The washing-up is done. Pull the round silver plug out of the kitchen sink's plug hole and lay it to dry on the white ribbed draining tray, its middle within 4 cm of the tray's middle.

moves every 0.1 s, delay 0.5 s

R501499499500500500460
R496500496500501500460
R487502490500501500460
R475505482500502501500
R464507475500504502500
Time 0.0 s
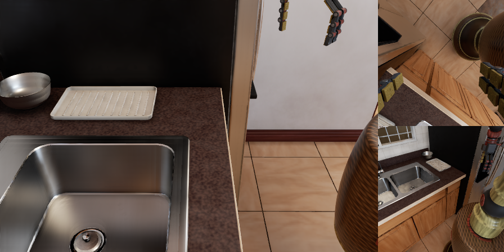C534 R576583479500600500570500429132e633465407

R457509470499506502460
R454509468499507502460
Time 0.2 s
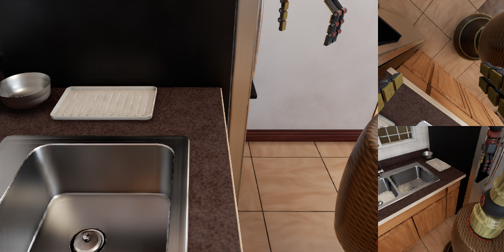C534 R576583479500600500570500429132e633465407

R453510467499507503460
R452509467499508503460
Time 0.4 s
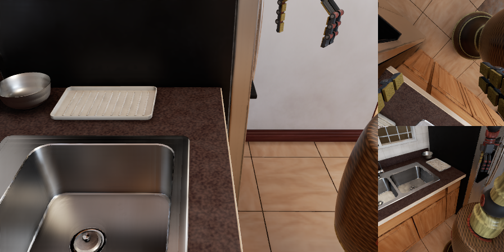C534 R571585476500600500569500428127e632465407

R452510467498508504467
R452510468498509504500
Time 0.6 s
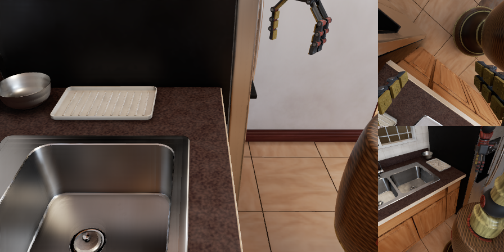C534 R563587470499600500566501425111e630466408

R453510468498509504500
R452509468499510504500
